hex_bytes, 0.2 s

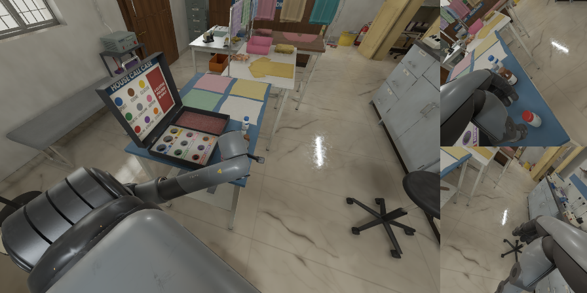R 402 268 37, 0 100 -1, 58 1 81, 96, tips 17 -13 122, 29 106 123, 6 107 125, -18 107 121. L 83 537 401, 0 100 -1, -31 -1 -95, 43, tips 17 -17 123, 26 -77 124, 6 -77 124, -13 -40 67. Base. Head 35 49. Camera 637, 0 75 66, 100 0 0

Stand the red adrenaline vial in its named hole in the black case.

8008008008008008000008008008008008008008008008008008008008187FA92F8008008009808007ED8007FD815800800816800800800800800800800800800
